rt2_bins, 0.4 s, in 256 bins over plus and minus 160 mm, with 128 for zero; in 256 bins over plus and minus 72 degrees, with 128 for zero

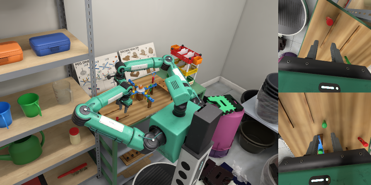R 598 -1 157, 1 0 -100, 98 -18 1, 34. L 434 111 128, 9 -2 -100, 98 15 9, 34. Base. Camera -418 921 1166, 53 -60 -60, -71 -70 7

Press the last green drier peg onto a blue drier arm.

0 130 138 103 128 128 128 176 129 168 123 127 136 159 175 128 128 128
